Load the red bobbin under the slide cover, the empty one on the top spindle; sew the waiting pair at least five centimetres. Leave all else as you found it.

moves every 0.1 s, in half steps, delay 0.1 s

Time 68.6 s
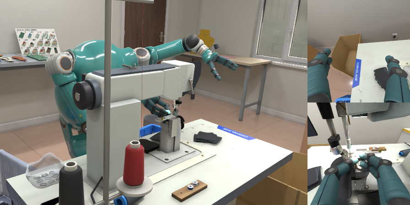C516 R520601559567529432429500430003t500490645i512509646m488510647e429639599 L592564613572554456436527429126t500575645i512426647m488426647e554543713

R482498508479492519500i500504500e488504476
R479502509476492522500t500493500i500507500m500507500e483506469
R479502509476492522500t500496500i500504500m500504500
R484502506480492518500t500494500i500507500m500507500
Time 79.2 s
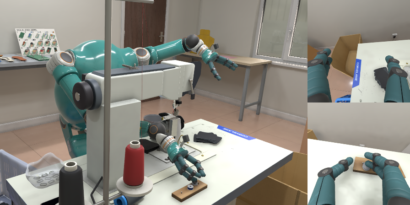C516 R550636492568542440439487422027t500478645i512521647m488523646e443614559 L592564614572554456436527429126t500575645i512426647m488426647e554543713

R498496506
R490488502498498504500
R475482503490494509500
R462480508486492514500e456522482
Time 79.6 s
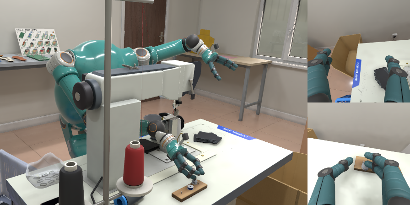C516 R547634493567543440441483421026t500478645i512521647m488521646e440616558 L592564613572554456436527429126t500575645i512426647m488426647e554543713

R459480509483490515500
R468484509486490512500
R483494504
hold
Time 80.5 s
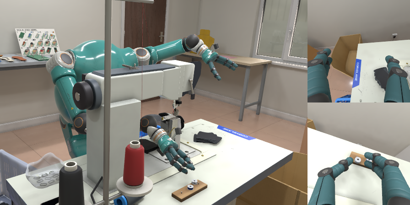C516 R541631494567543440447471420026t500478645i512521647m488521646e433619555 L592564614572554456436527429126t500575645i512426647m488426647e554543713

R528520475503504503500
R518520482
R508518492
R501518498
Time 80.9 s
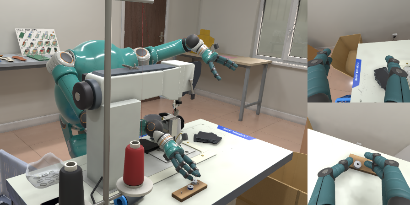C516 R546635490565545439446471421026t500478645i512521647m488521646e439614555 L592564613572554456436527429126t500575645i512426647m488426647e554543713

R500516500
R500514500
R500510500
R498510499t500499501
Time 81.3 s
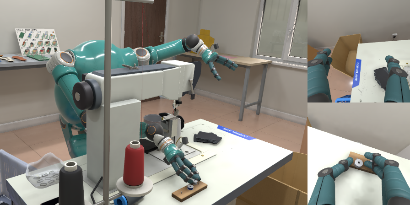C516 R547638489565545439446471421025t500479645i512521647m488521646e440614555 L592564614572554456436527429126t500575645i512426647m488426647e554543713

hold
R498508499
R498508499501502503500t500502501i500496500m500496500
Rt500504501i500495500
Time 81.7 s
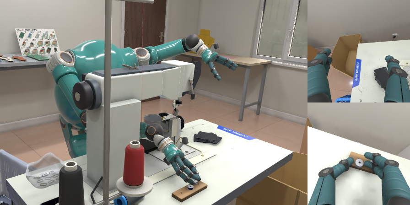C516 R547638490565545439446471421024t500480645i512521647m488521646e440614556 L592564614572554456436527429126t500575645i512426647m488426647e554543713

Ri500495500m500495500
R497508497t500501500i500498500m500499500
Rt500504498i500496499m500496499
Rt500506497i500496498m500495498
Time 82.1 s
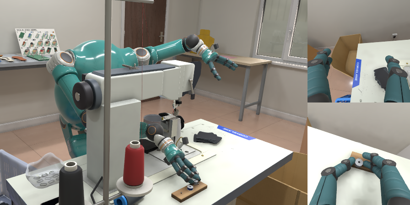C516 R547638490565545439446471421017t500483645i512517647m488518647e440614556 L592564614572554456436527429126t500575645i512426647m488426647e554543713

Rt500505498
Ri500497499m500493498
hold
hold
R499502497
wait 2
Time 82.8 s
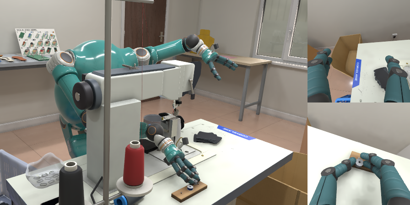C516 R547639489565545439446471421012t500485644i512511645m488517647e440614556 L592564614572554456436527429126t500575645i512426647m488426647e554543713

R498502499
hold
hold
R498500499
R498496499
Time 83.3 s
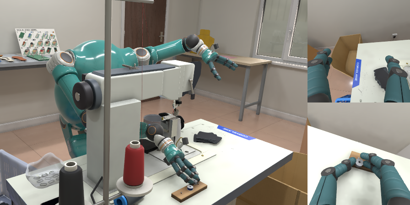C516 R546639489565545439446471421012t500485644i512511645m488517647e440614556 L592564614572554456436527429126t500575645i512426647m488426647e554543713

R501494498t500502500i500501501m500494498
R503490499t500500501i500503501m500496499
R502484501
R500478500
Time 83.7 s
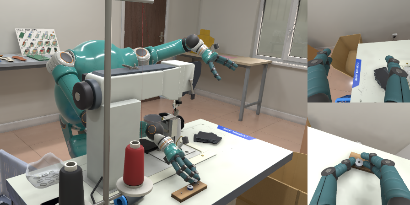C516 R546637489565546439446471421015t500483646i512514646m488517646e440613555 L592564613572554456436527429126t500575645i512426647m488426647e554543713

R500476500t500503499i500500501
R500478500
R500486500
hold
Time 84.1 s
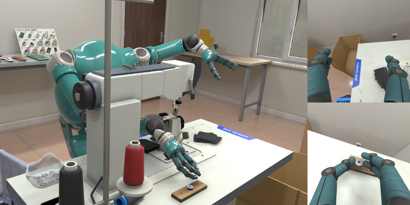C516 R546632489565546439446471421015t500484646i512514647m488517647e440613555 L592564613572554456436527429126t500575645i512426647m488426647e554543713

hold
hold
R486494514499500497500
R468486530495498496500e454538501
R447478545495494496500
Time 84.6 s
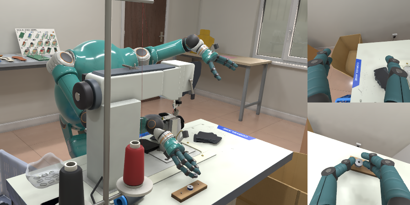C516 R545632490565545439446471421014t500484646i512514647m488517647e439614555 L592564613572554456436527429126t500575645i512426647m488426647e554543713

R434470555495488496500
R427468561495484496500
R427466561495480496500e409534490
R426464558496476498500e407520479
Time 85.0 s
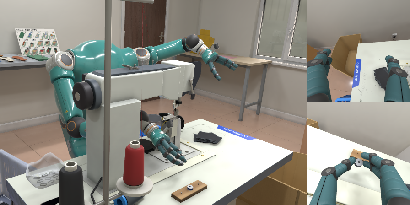C516 R530624504572540443452469418014t500484646i512514647m488517647e417627555 L592564613571554456435527429126t500575645i512426647m488426647e554543713

R427462556497472501500e409508475
R428460554499472502500e413496470
R428456554499470502500e411484465
R428456553501468503500
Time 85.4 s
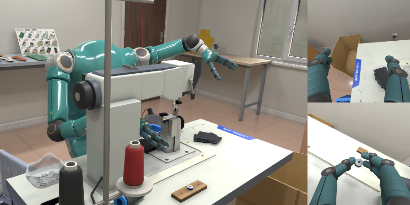C516 R514616517582539458469467410014t500484646i512514647m488517647e397627549 L592564613571554456435527429126t500575645i512426647m488426647e554543713

R427450550501466503500
R428446548500466504500
R431442545500466504500
R433438542501466503500
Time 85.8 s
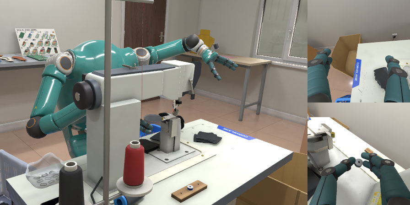C516 R500607527588541476490467406014t500484646i512514647m488517647e384621543 L592564613572554456435527429126t500575645i512426647m488426647e554543713

R435432538501468503500
R436426534501472503500
R440422529501474503500
R444418525501476503500
